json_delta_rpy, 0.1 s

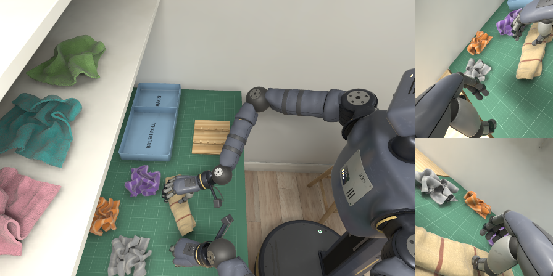R 661 -65 824, 45 7 -89, 88 14 45, 40, tips 15 19 124, 21 74 126, 4 74 125, -13 75 122, -28 77 109. L 580 159 892, 0 0 -100, -94 34 0, 45, tips 15 -17 124, 24 -77 126, 6 -77 125, -10 -40 66, -21 -39 59. Base. Camera 513 447 1840, 3 -63 -78, -100 -4 0

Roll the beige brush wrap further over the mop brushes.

{"right": {"position": {"x": 3.4, "y": 0.5, "z": -0.4}}}
